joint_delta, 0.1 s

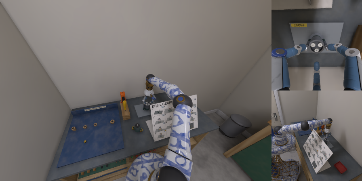R joints -144 -66 -112 64 -59 82 -46, 648 -64 129, 1 0 -100, 39 92 1, 66, tips 0 -41 143, 36 21 143, -35 20 143. Torso joints 576. Base. Camera 26 139 753, 78 -11 -61, -13 -99 0

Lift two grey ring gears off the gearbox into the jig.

R497496498496499500501499t500501500i499500500m500500500 B500500500
